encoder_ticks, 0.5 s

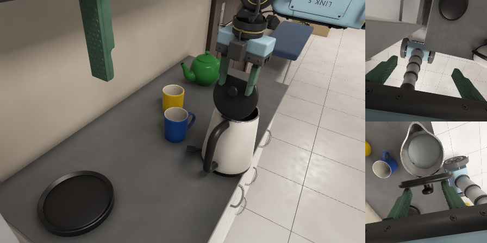R joints 127 93 -122 112 -90 94 -63, 327 -487 291, 1 1 -100, -99 11 0, 60. L joints 129 5 -99 88 -51 87 -101, 353 -51 479, 0 0 -100, 0 -100 0, 110. Torso joints 463. Camera 184 43 592, 36 -70 -62, -86 -50 6
3489,3103,658,3327,1029,3121,1327,60,3519,2104,920,3050,1471,3039,899,110,463

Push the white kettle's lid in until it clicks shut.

3416,3139,629,3221,981,3026,1193,60,3519,2104,920,3051,1471,3039,899,110,463
